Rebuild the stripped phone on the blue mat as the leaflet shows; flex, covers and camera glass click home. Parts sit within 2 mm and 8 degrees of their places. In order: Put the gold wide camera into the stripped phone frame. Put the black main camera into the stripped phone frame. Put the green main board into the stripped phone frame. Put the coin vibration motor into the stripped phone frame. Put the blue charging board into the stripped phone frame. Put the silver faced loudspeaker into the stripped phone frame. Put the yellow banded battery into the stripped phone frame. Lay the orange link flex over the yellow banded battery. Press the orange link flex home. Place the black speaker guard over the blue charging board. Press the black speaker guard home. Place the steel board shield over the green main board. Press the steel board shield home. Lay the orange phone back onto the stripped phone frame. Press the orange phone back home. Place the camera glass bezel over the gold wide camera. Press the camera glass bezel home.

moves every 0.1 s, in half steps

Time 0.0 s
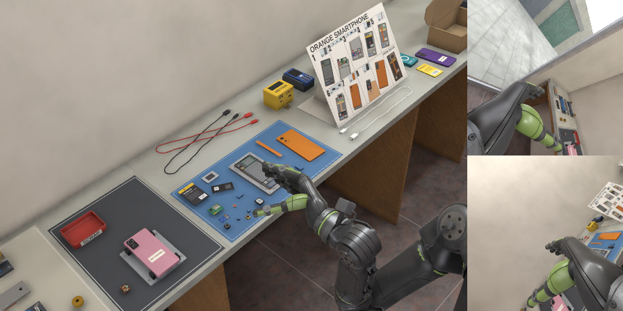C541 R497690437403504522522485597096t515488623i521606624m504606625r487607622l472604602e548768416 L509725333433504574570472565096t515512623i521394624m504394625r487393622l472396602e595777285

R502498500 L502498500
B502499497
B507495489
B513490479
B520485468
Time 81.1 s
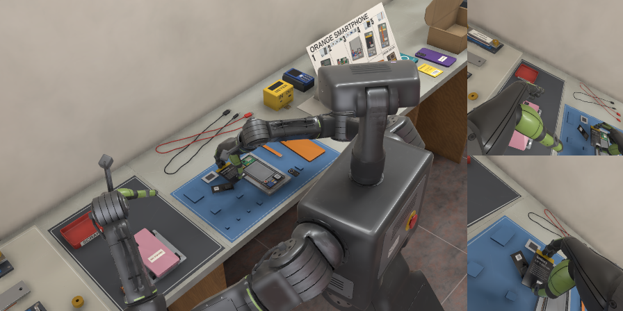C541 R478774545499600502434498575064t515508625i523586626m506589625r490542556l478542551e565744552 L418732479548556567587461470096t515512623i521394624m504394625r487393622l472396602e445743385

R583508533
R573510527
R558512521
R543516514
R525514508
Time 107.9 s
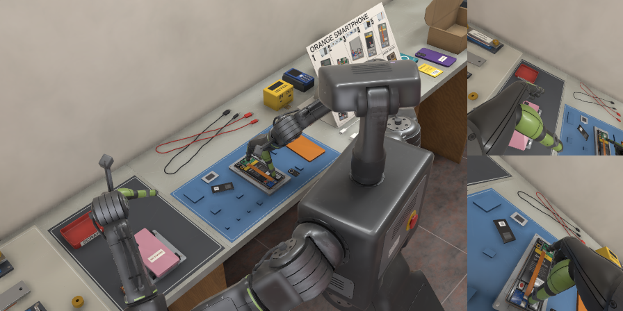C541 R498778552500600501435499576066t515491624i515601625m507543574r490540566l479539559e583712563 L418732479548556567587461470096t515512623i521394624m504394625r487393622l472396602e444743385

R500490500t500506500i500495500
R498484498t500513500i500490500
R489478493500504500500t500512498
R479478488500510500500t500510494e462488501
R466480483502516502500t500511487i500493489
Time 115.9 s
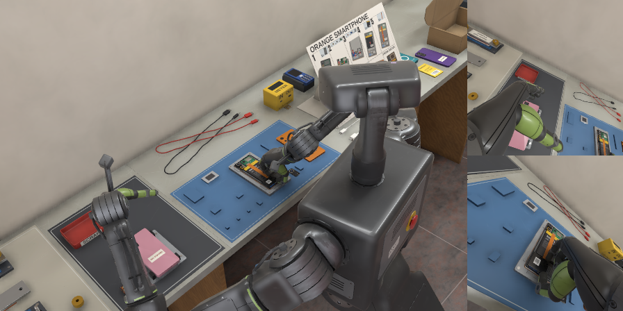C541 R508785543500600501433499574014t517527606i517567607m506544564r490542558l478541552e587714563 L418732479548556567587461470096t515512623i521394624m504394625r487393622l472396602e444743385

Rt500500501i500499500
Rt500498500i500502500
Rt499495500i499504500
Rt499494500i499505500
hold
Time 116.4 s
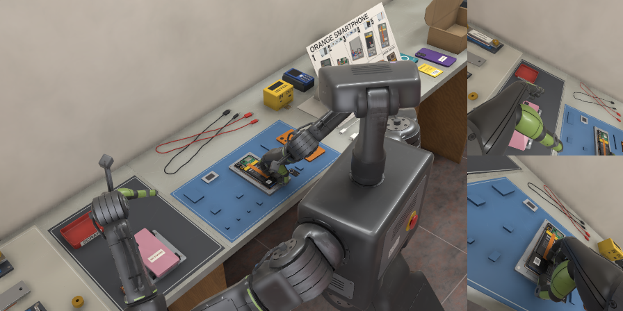C541 R508785543500600501433499574020t516522606i517570607m506544564r490542558l478541552e587714563 L418732479548556567587461470096t515512623i521394624m504394625r487393622l472396602e444743385

Ri499503500
hold
R500496500i500502501
R500492500i500502501
R502488500i500501501
R502484498m500499505r500498503l500500502
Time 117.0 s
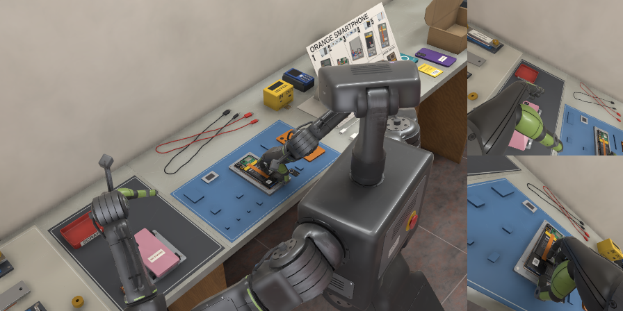C541 R508784543500600501433499574023t516521606i517573608m506544564r490542558l478541552e588714563 L418732479548556567587461470096t515512623i521394624m504394625r487393622l472396602e444743386

R502486498i500499500m500500506r501497504l500499503
Rm500500506r500499506
Rm500500505
Rm500499504r500501503l500500502
Rr500500502
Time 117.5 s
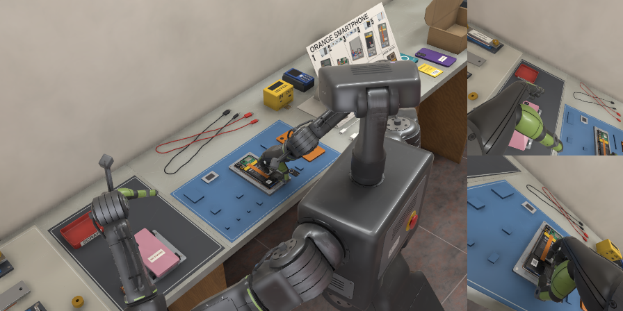C541 R508782543500600501433499574022t516521606i517572608m506544573r490540564l478540556e588713563 L418732479548556567587461470096t515512623i521394624m504394625r487393622l472396602e444743385

R504496496498500500500r500500502
R507492491496500496500l500500502
R511492487495502494500
R516496480495504494500
R516500480493504495500l501500501
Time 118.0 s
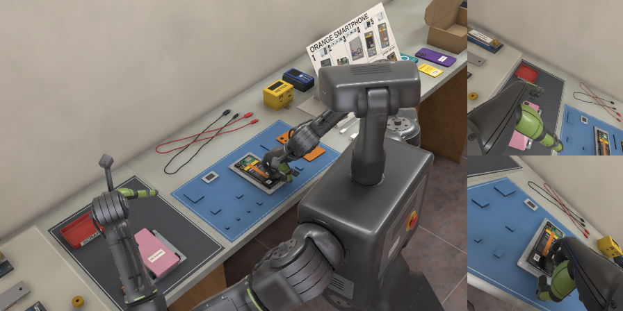C541 R511782540503600497434504575022t516521606i517572608m506543574r490540566l478540558e588713563 L418732479548556567587461470096t515512623i521394624m504394625r487393622l472396602e444743385

R511502487493502495500
R507502493495502494500l501499501e492494501
Re494496501
R502500498500500500500
hold
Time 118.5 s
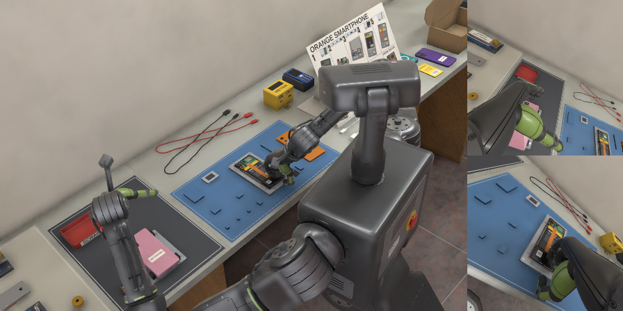C541 R512782538506600494435508576022t516521606i517572608m506543574r490540566l479539559e587713563 L418732479548556567587461470096t515512623i521394624m504394625r487393622l472396602e444743385

hold
R500502498500504500500
R500508498500508500500
R502512498
R504512498
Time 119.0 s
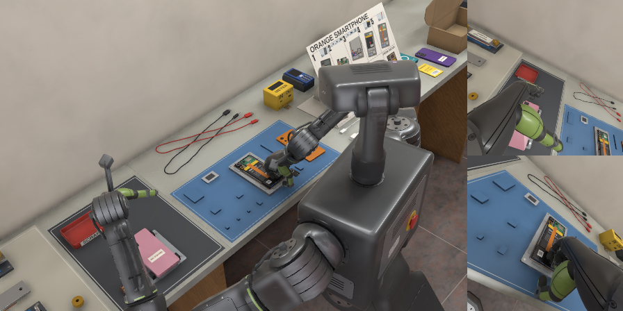C541 R511784538505600494438508578022t516521606i517572607m506543574r490540566l479539559e586714563 L418732479548556567587461470096t515512623i521394624m504394625r487393622l472396602e444743385

R506514495
R505516493
R507520493i499502502
R507524491i499502503
R509526491i499503504
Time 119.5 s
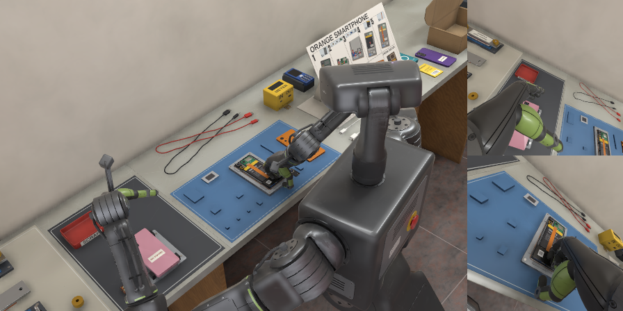C541 R511785538503600496438505578021t516521606i517571604m506543574r490540566l479539559e586715563 L418732479548556567587461470096t515512623i521394624m504394625r487393622l472396602e444743386

R509528491t501500500i499503505
R509528491i499503506
R509524491i499503507
R507516493i499504507
R506508495i499504508e494490503
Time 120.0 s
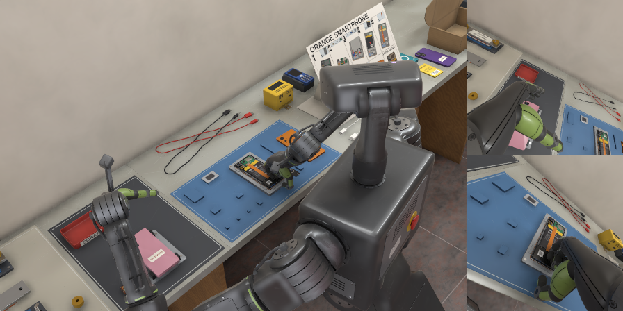C541 R511785538503600496438505578021t517521606i517572606m506543574r490540566l479539559e586715563 L418732479548556567587461470096t515512623i521394624m504394625r487393622l472396602e444743386

R504502498i499504507
R502494500
R504488500i499505504
R504484500
R502486500i499503500
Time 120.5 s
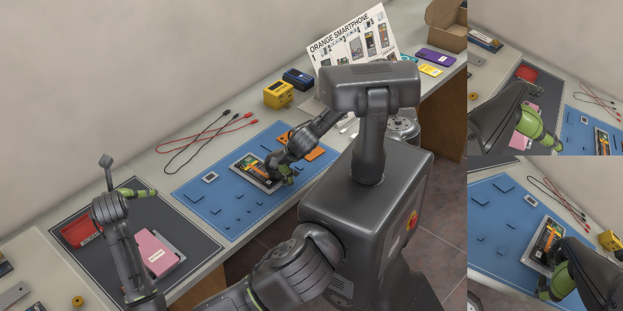C541 R511782538505600494438508578023t517521606i516575612m506543574r490540566l479539559e586712563 L418732479548556567587461470096t515512623i521394624m504394625r487393622l472396602e444743385

R502492498i500498496
Ri501497496
hold
R500498500t499497500i500502498
R494490501i500503499
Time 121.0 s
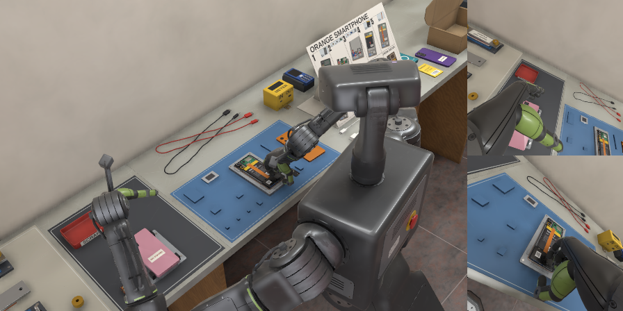C541 R511781538506600494438508578024t517519606i516574608m506543574r490540566l479539559e586712563 L418732479548556567587461470096t515512623i521394624m504394625r487393622l472396602e444743385

R484482503
R467480509
R449482515502498502500
R429484519504498504500
R416488522e434496498
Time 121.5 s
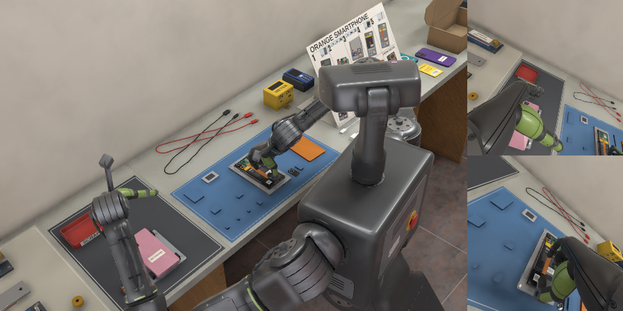C541 R498777542505600496437506578027t516518606i516576607m506543574r490540566l479539559e578711563 L418732479548556567587461470096t515512623i521394624m504394625r487393622l472396602e444743385

R408494523502498504500e429496494
R404498525504498504500e427498491
R404502525504498504500e424506485
R406506525505498506500e430510482
R414512522505498506500e436514480
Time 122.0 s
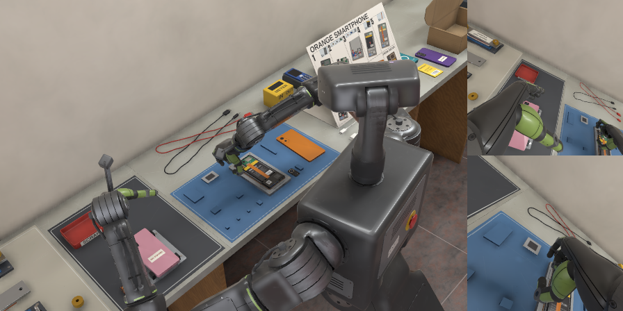C541 R471778550502600499436502576027t516518606i516576607m506543574r490540566l479539559e558711560 L418732479548556567587461470096t515512623i521394624m504394625r487393622l472396602e444743385

R423518519504498504500e440516477
R441522515502498504500e452512480
R459526512502498504500e464516483
R477522508
R490516503
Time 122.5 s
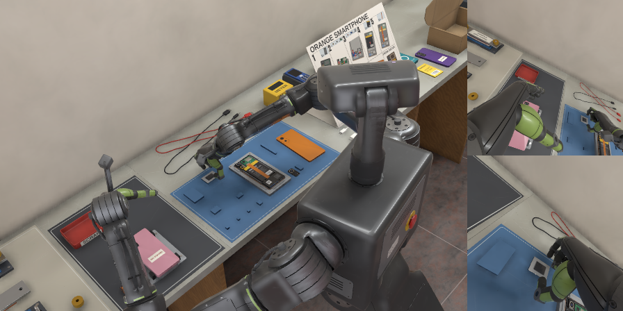C541 R458783554500600501434500575027t516518606i516576607m506543574r490540566l479539559e546715555 L418732479548556567587461470096t515512623i521394624m504394625r487393622l472396602e444743385

R500508500
hold
hold
hold
R502506502
R504514502
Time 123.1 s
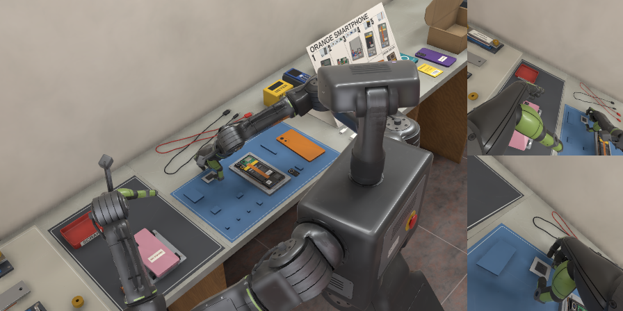C541 R458785554500600501434499575027t516518606i516576607m506543574r490540566l479539559e546716555 L418732479548556567587461470096t515512623i521394624m504394625r487393622l472396602e444743385

R504514500
R502510500
R502508500
hold
R502500500
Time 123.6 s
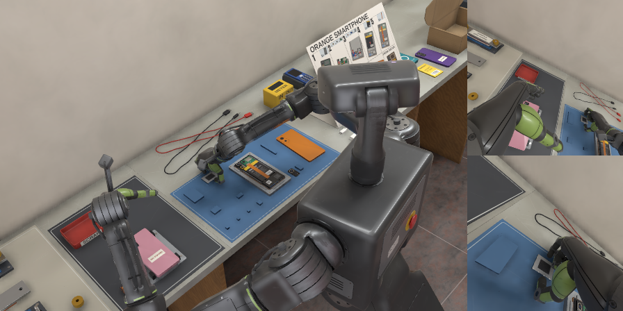C541 R458788554500600501434499575027t516518606i516576607m506543574r490540566l479539559e546718555 L418732479548556567587461470096t515512623i521394624m504394625r487393622l472396602e444743385

Rt501505500i501494500
Ri500499500
Rt500503499i500497499m500500498r500501498l500500499
Rt501507500i500495500m500500501r500501500l500500501
Rt500501500i500496500l500500501
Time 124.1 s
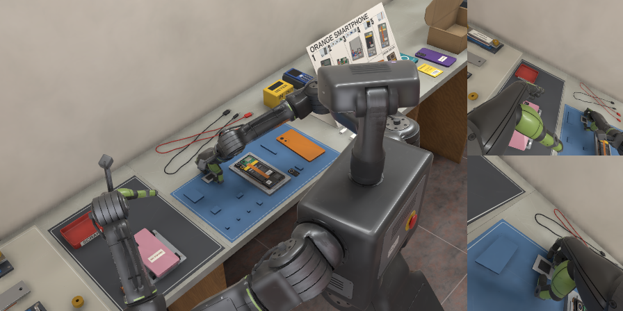C541 R458788554500600501434499575021t517522606i517573607m506543573r490540565l479539559e546718555 L418732479548556567587461470096t515512623i521394624m504394625r487393622l472396602e444743385

Ri500496501r500500501l500500501
Rt500497500i500500501
Rt500501499i500497499m500500498r500500499l500500498
Rt500504499i501496498m500500497r500500497l501500497
R502496500m500500497
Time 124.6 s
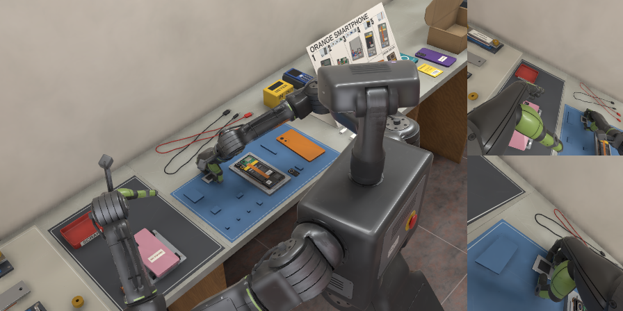C541 R458788554500600501434499575016t517524606i517568607m506543573r490541565l479539558e546718555 L418732479548556567587461470096t515512623i521394624m504394625r487393622l472396602e444743385

R504492500m500500497r500500497l501501497
R504488500i500497500m500500497r500500497
R502482500t500503500m500500497l500500498
R502480500i500496499m500500497r500500497l500500498
R502482498t501504499m500500497l500500498
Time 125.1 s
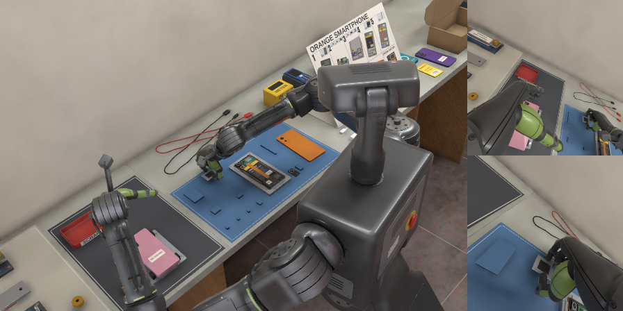C541 R458785554500600501434499575015t517525607i517567608m506543568r490540560l479540554e546716555 L418732479548556567587461470096t515512623i521394624m504394625r487393622l472396602e444743385

R502488498
Ri501496499m500501498r500501498l500501498
hold
hold
R508486503m500501499r499501499
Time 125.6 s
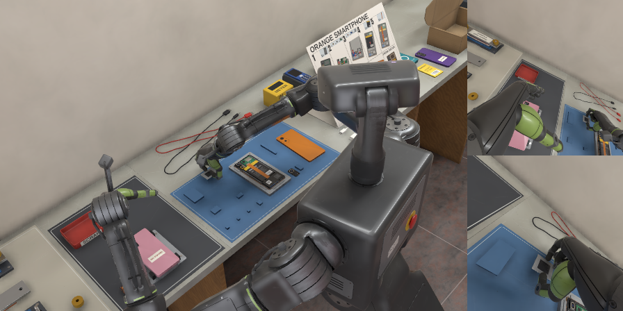C541 R458784554500600501434499575015t517525607i518567608m506544565r490541558l478541552e546716555 L418732479548556567587461470096t515512623i521394624m504394625r487393622l472396602e444743385

R519474508
R538470517
R554474523500498498500e548478522
R573482531502498498500e564476524
R586490538502498498500
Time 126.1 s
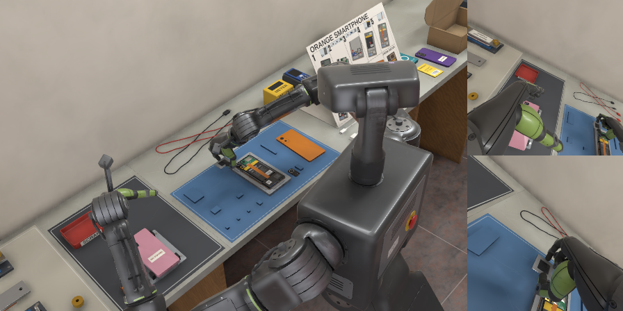C541 R472778560501600502434499575016t517525607i518567608m506545565r489542557l478541552e558711560 L418732479548556567587461470096t515512623i521394624m504394625r487393622l472396602e444743385

R584498539
R575508533500498496500
R559516525
R542520516
R523518510
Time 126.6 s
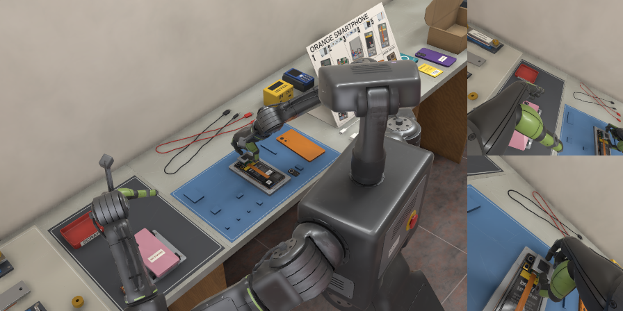C541 R488782567503600502433501574016t517525607i518567608m506545565r489542557l478541552e576711563 L418732479548556567587461470096t515512623i521394624m504394625r487393622l472396602e444743385

R510514503
hold
hold
hold
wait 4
R502500498504502498500
